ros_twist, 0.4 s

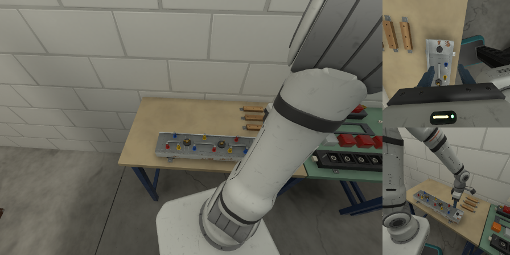R 291 -273 212, 0 0 -100, -98 18 0, 60. Base. Head -15 52. Camera -4 130 747, 60 -17 -78, -27 -96 0

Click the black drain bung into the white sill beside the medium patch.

finished: true
